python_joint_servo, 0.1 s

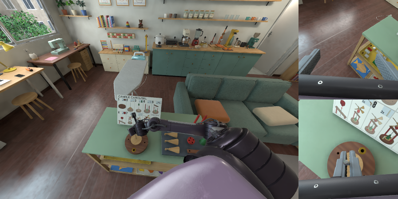R joints 15 46 -46 109 -25 -59 -98, 514 -162 217, 58 0 -82, 0 -100 0, 5. L joints -1 113 -111 141 74 1 -112, 240 398 347, 83 -2 -56, 7 -99 13, 110. Torso joints 917. Base. Head -34 43. Camera 137 -30 874, 60 -42 -69, -56 -83 1
right.servo_j([0.270, 0.799, -0.800, 1.909, -0.436, -1.022, -1.704])
right.gripper.move(0.005)
left.servo_j([-0.018, 1.971, -1.931, 2.455, 1.299, 0.017, -1.956])
left.gripper.move(0.110)
torso.move(0.917)
base.move(0.000, 0.000, 0.000)
head.move(-0.596, 0.752)

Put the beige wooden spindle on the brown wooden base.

right.servo_j([0.271, 0.801, -0.807, 1.906, -0.427, -1.019, -1.706])
right.gripper.move(0.000)
left.servo_j([-0.018, 1.971, -1.932, 2.456, 1.300, 0.017, -1.957])
head.move(-0.594, 0.753)
